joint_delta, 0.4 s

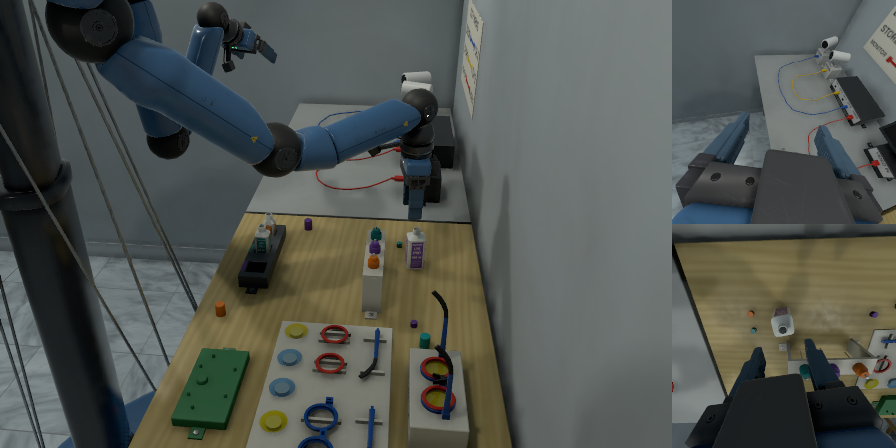R joints -19 41 60 0 -101 27, 633 -23 153, 0 0 -100, -14 -99 0, 57. L joints 52 3 142 -1 -91 0, 355 571 350, 49 65 -58, 80 -61 0, 94. Torso joints 737. Base. Camera 250 -1130 766, 17 85 -49, 98 -19 0

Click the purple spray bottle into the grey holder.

R507530402500569490500 B500500500
